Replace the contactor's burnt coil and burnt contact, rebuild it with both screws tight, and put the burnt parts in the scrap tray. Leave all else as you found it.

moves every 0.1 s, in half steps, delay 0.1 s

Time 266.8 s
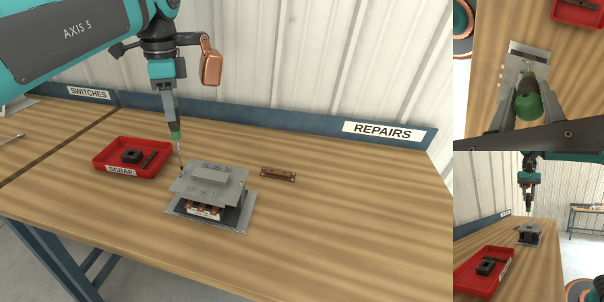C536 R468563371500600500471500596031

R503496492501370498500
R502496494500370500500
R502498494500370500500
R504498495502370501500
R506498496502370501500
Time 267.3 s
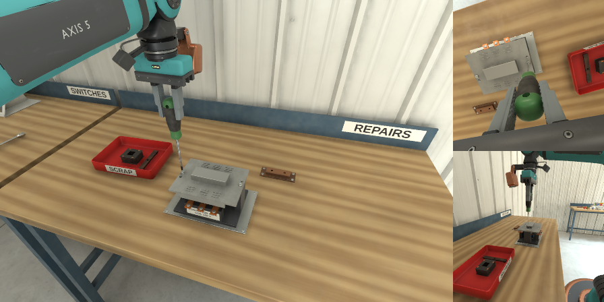C536 R469563370500600500403500525031

R505496497500370500500
R504498499500370500500
R504498501500372500500
R504498499500372500500
R504496501500370500500
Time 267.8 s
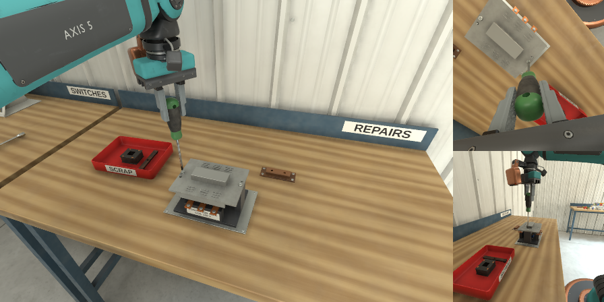C536 R470563370500600500428500431031

R501496503500370500500
R501498503500370500500
R501498504498370499500
R499498504498374499500
R499504504500408500500
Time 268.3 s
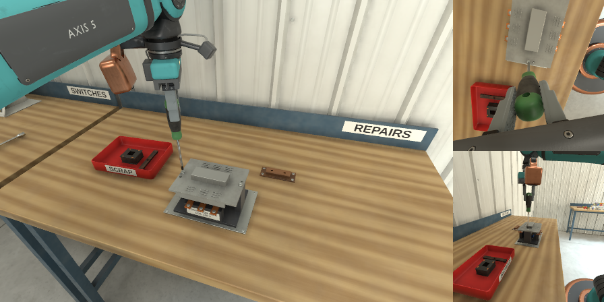C536 R471563371500600500522500402031

R498512499
R499512496500522500500
R500506494500578500500
R500504494500614500500
R498502493500628500500
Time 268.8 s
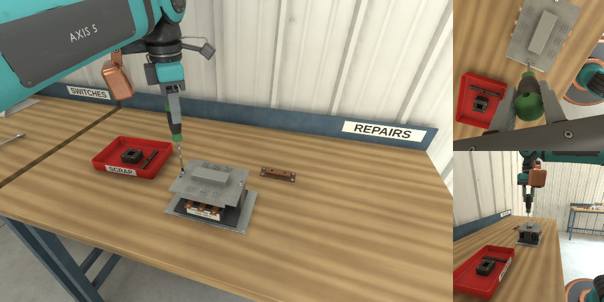C536 R471565371500600500523500403031

R498502493500630500500
R496502492500632500500
R496502492500632500500
R496502494500632500500
R493502496500632500500
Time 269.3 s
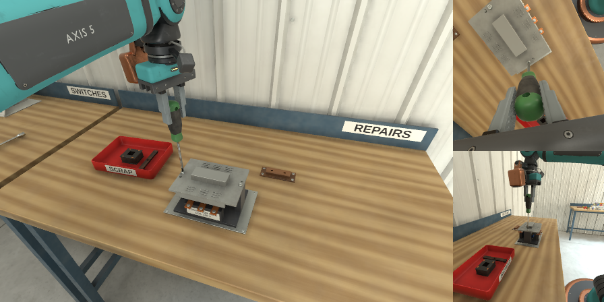C536 R470565370500600500430500429031

R493502496499632502500
R492502497500632500500
R494502498499630502500
R494502500499630502500
R494502500499632502500
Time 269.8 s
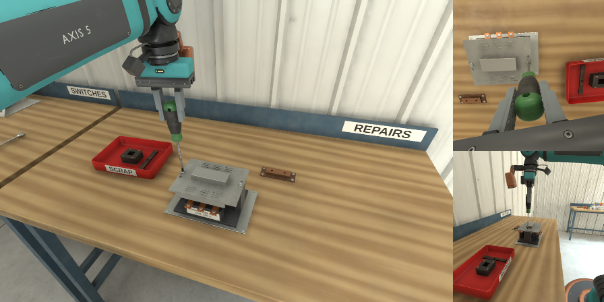C536 R469565370500600500403500523031

R493502502500632500500
R495502503499632502500
R497502503499632502500
R497502503499632502500
R497502503499630502500
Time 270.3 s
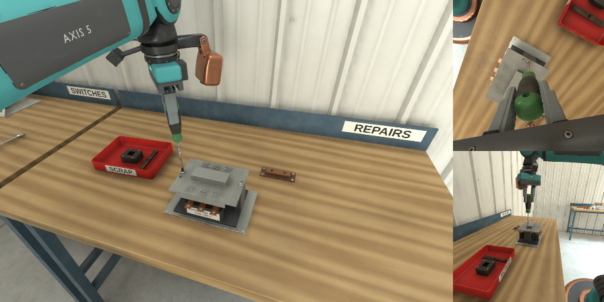C536 R468565371500600500469500595031

R499502504500630500500
R501502504499632502500
R501502503499632502500
R502502501499632502500
R502502501500630500500
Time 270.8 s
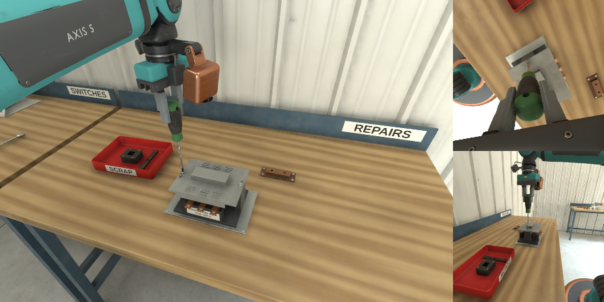C536 R469565372500600500564500576031

R502496501499602502500
R502488501499558502500
R499484497499494502500
R495486496502432501500
R496494494502390501500
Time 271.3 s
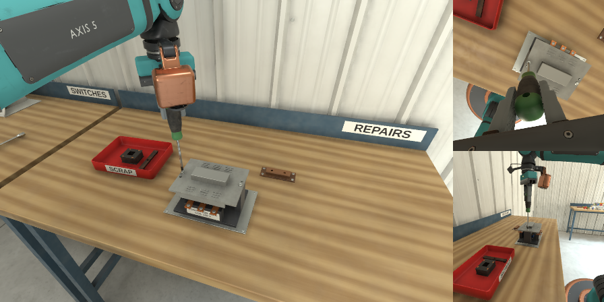C536 R469563372500600499592500539031

R495498496502374501500
R496498494501372498500
R496496494501372498500
R496496492501372498500
R498498493500370500500
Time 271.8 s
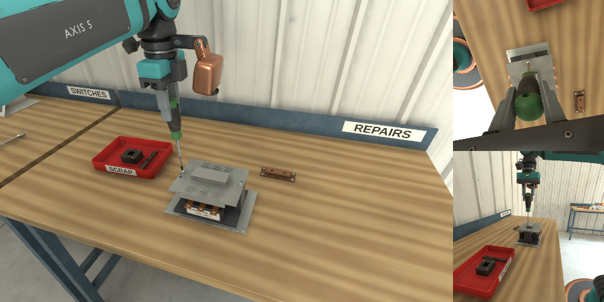C536 R468563371500600500519500598031

R499498491500370500500
R501498492502370501500
R503496492502372501500
R502496494502370501500
R504496495500370500500
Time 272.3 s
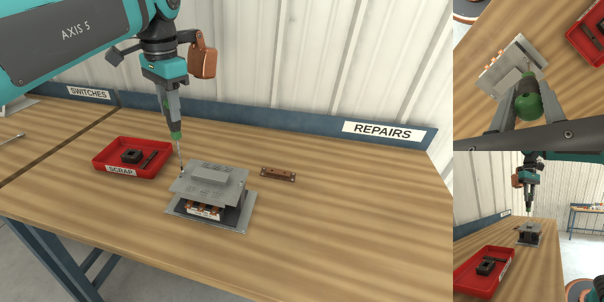C536 R468563370500600500426500568031

R504498495500370500500
R506498496500372500500
R505498497500372500500
R505498497500370500500
R504498499500370500500
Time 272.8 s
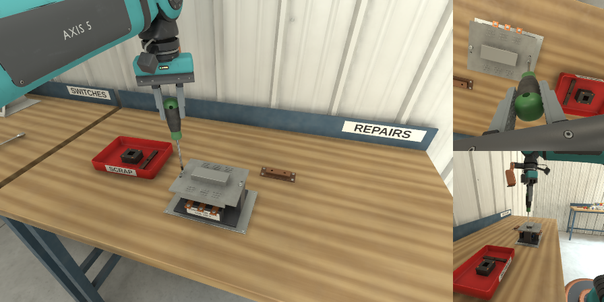C536 R470563370500600500404500473031

R504498499500370500500
R504496501500370500500
R501496503500370500500
R501496503500370500500
R501498504500370500500
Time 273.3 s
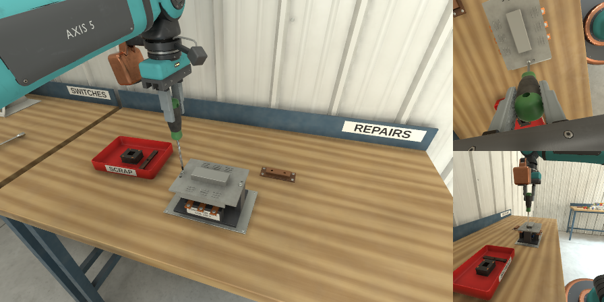C536 R470563370500600500473500404031

R499498504500370500500
R499502504500392500500
R498508499500434500500
R501512498
R499508497
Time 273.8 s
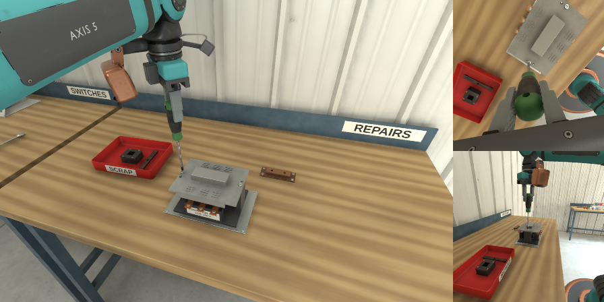C536 R471564371500600500550500413031

hold
R498502499500500500500
hold
hold
R499502496500546500500
R500502494500590500500
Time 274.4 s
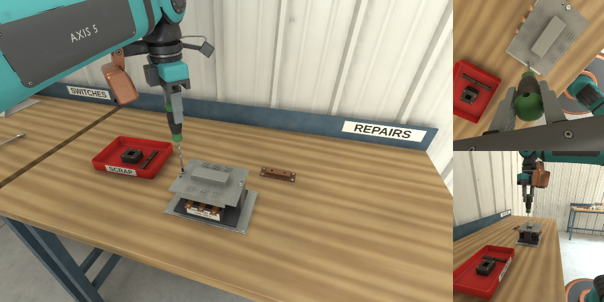C536 R470565371500600500550500413031

R500502494500624500500
R498502493499630502500
R498502493499632502500
R496502492500632500500
R494502494500632500500
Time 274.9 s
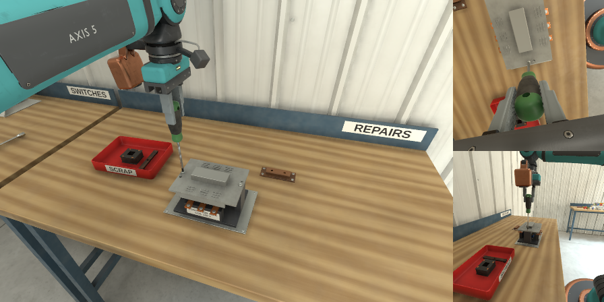C536 R470565370500600500460500408031

R494502494500632500500
R493502496500632500500
R493502496499632502500
R492502497499630502500
R494502498499630502500
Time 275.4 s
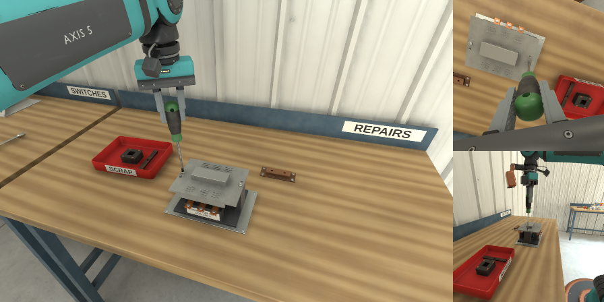C536 R469565370500600500401500486031

R494502500499632502500
R494502500499632502500
R493502502499632502500
R495502503500632500500
R495502503499632502500
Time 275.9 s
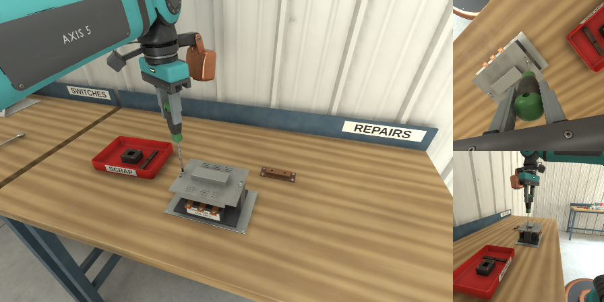C536 R469565370500600500436500577031

R497502503499632502500
R499502504499632502500
R499502504499632502500
R501502503499632502500
R501502503499630502500
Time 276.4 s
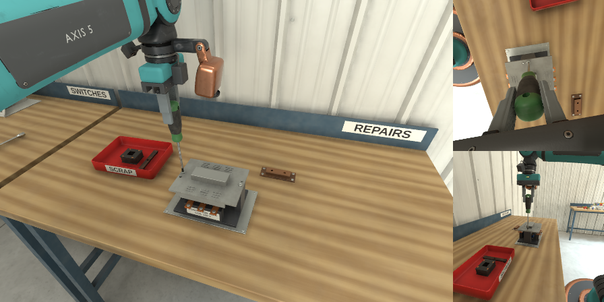C536 R468565371500600500533500594031

R502502501499630502500
R502500501499628502500
R502494501500596500500
R500486500
R498484499499480502500
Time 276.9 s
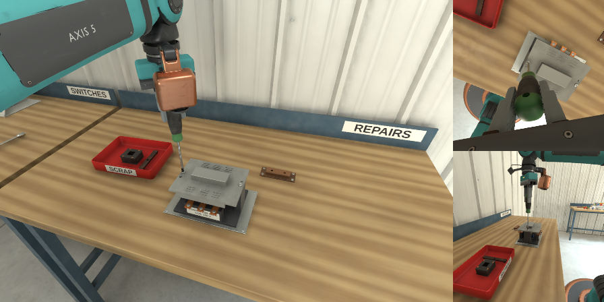C536 R469565372501600500594500533031

R497488497500422500500
R496496494500384500500
R494498494502372501500
R494498494502370501500
R496496494502370501500
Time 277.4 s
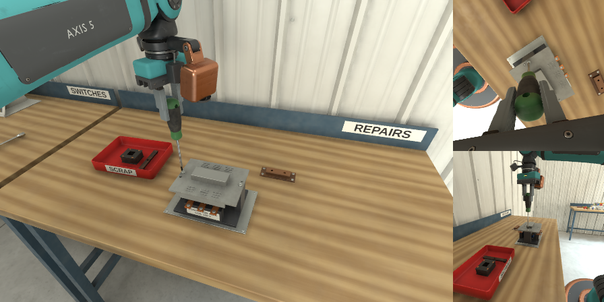C536 R468563372500600500553500585031

R498496493501372498500
R498498493501372498500
R499498491501370498500
R501498492500370500500
R503496492500370500500
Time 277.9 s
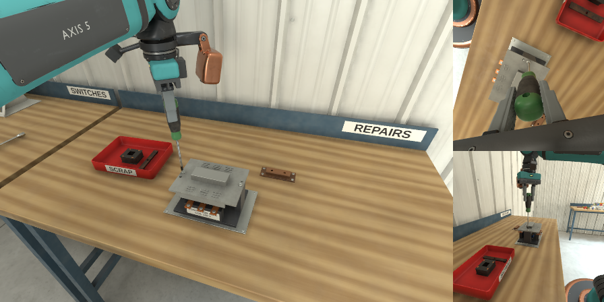C536 R468563371500600500455500589031

R504496495500372500500
R504498495502370501500
R504498495502370501500
R504498495500370500500
R505496497500372500500
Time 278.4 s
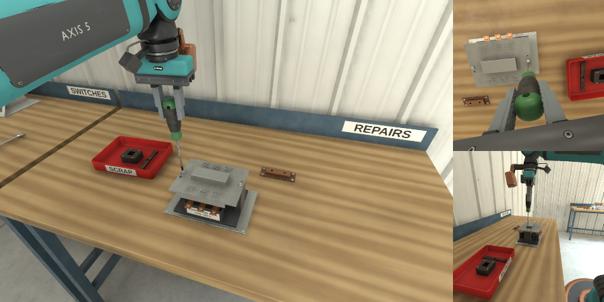C536 R469563370500600501400500509031

R505498497500372500500
R504498499499370502500
R504498499500370500500
R504496501500370500500
R503496503500370500500
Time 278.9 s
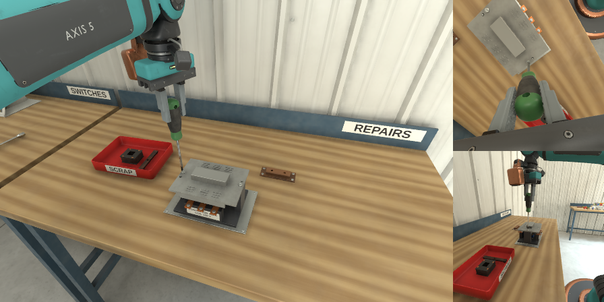C536 R470563370500600500440500420031

R501496503500370500500
R501498504500370500500
R499498504500372500500
R499504504500400500500
R497512501500444500500
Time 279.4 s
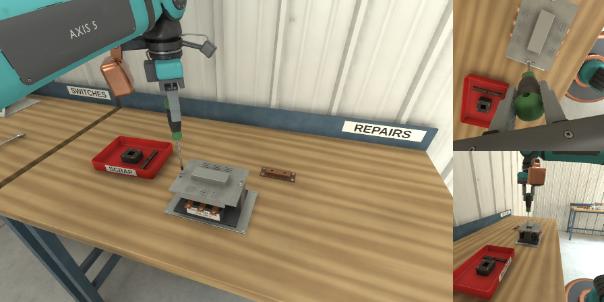C536 R471563371499600500536500407031

R499512497498508499500
R500506494499568497500
R500502494500608500500
R499502491500626500500
R498502493500630500500
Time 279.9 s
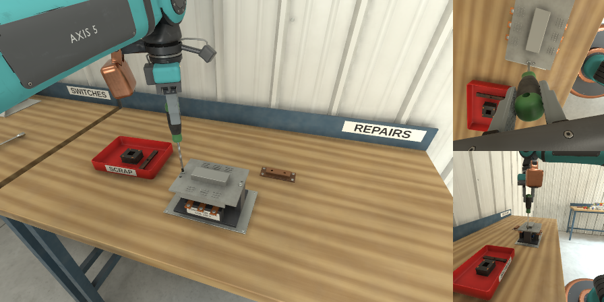C536 R471565371500600500508500400031

R496502492500632500500
R496502492500632500500
R496502494500632500500
R494502494500632500500
R493502496497630501500
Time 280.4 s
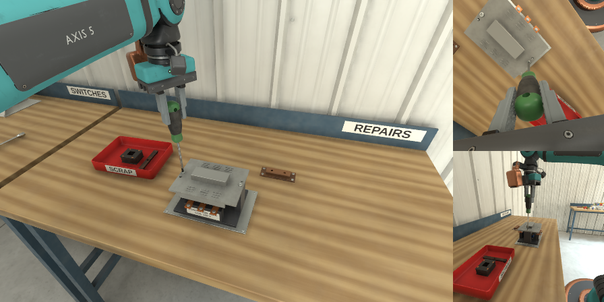C536 R470565370500600500419500441031

R493502496499630502500
R494502498499630502500
R494502500499632502500
R494502500497632501500
R493502502497632501500
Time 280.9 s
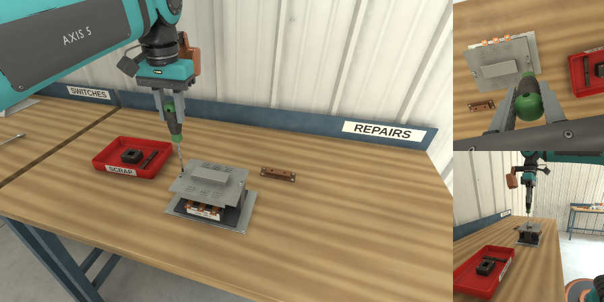C536 R469565370500600500408500538031

R493502502499632502500
R495502503499632502500
R497502503499632502500
R499502504499630502500
R499502504499630502500
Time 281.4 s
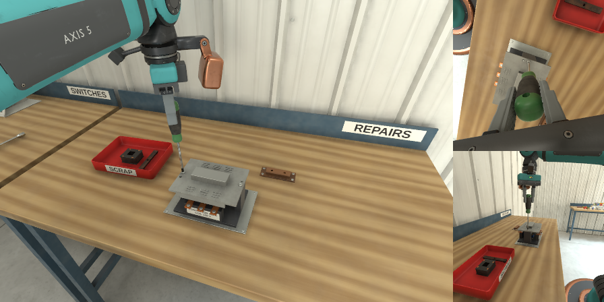C536 R468565371500600500485500599031

R499502502500630500500
R501502503500632500500
R501502503499632502500
R504502501499632502500
R502502501499610502500
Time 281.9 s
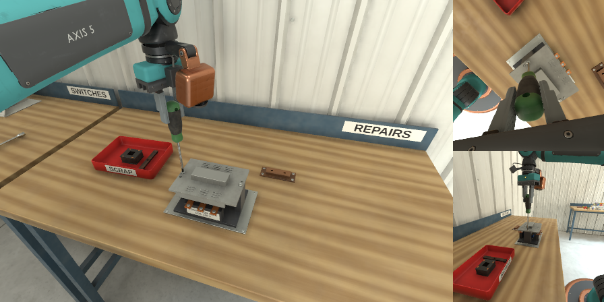C536 R469565372501600500576500565031

R501502498500568500500
hold
hold
hold
R500492500
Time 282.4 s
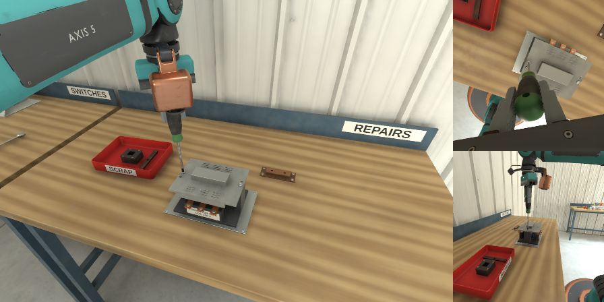C536 R469565372501600500595499530031

R498486499499494502500
R499486497499456502500
R496490494502412501500
R496494494502380501500
R494496494503372499500
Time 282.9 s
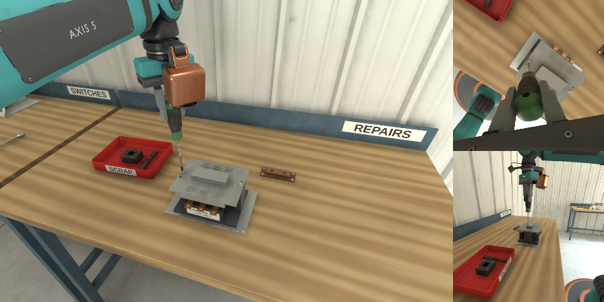C536 R469564372500600500580500560031

R496498494501372498500
R496498494501372498500
R498498493500370500500
R498496493500370500500
R501496492500370500500
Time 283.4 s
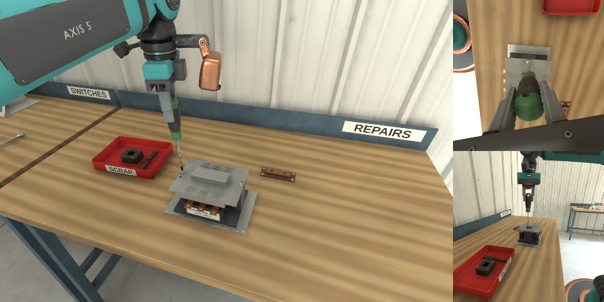C536 R468564371500600500491500600031

R501496492500370500500
R503498492502370501500
R502498494502372501500
R504498495502372501500
R504498495500370500500
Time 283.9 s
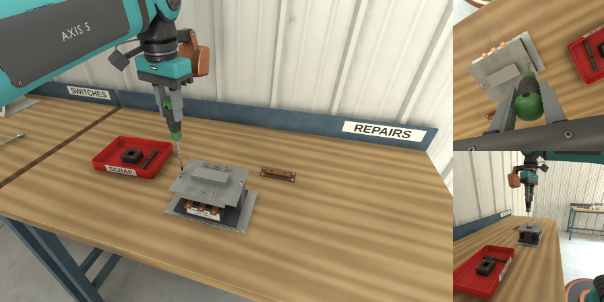C536 R469563370500600500410500544031

R506498496500370500500
R505498497500370500500
R504496499500370500500
R504496499500370500500
R504496501500370500500
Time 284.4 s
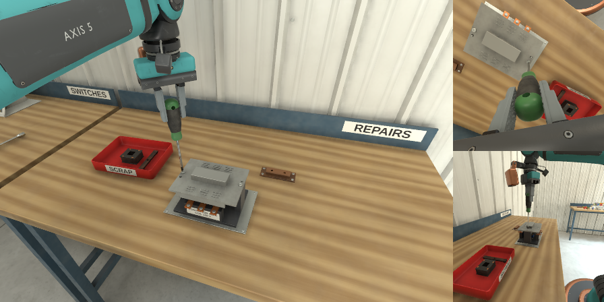C536 R470563370500600500416500446031

R504498501500372500500
R501498503500372500500
R501498503500370500500
R499498504500370500500
R499498504500372500500
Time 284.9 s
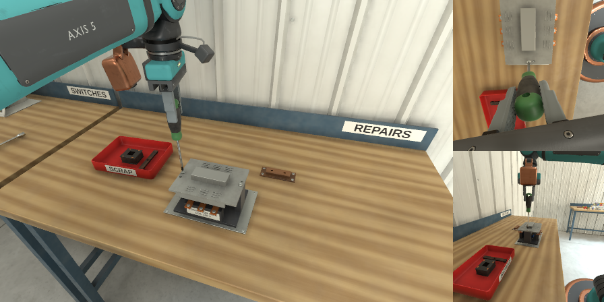C536 R471563371500600500501500400031

R499504502500408500500
R500512500
R499512497498522499500
R499506496498578499500
R498502493500616500500
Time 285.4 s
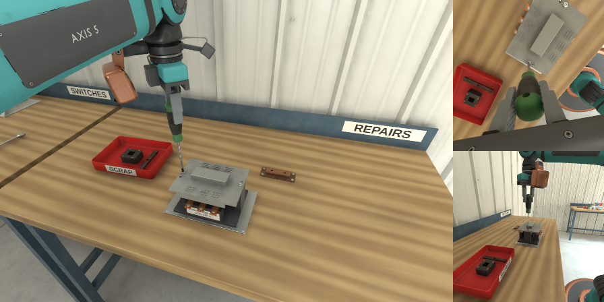C536 R471565371500600500540500408031

R499502491500628500500
R499502491500630500500
R498502493500630500500
R496502494498630499500
R494502494498632499500
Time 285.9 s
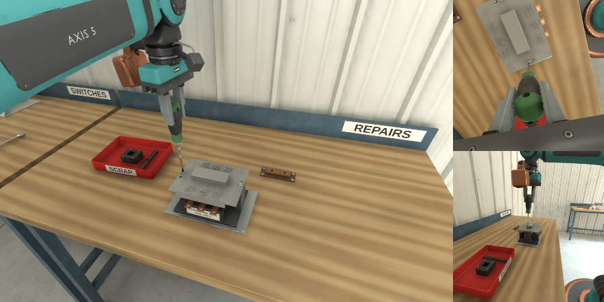C536 R470565370500600500446500416031

R494502494498632499500
R493502496500632500500
R495502496499630502500
R494502498499630502500
R494502500499630502500
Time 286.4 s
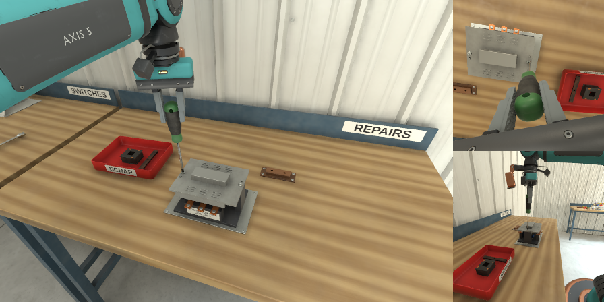C536 R469565370500600500400500503031

R494502500497632501500
R493502502499632502500
R495502503499632502500
R495502503500630500500
R497502503499630502500
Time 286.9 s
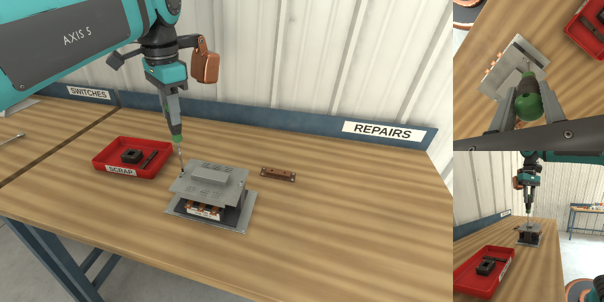C536 R468565370500600500450500587031

R497502503499630502500
R499502504499632502500
R499502504499632502500
R501502503499632502500
R502502501499630502500
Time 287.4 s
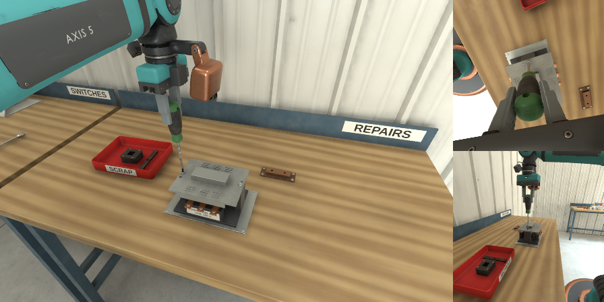C536 R469565372501600500548500588031

R504500501501630503500
R502496501500602500500
R500488500500558500500
R498484499500492500500
R497486497502432501500
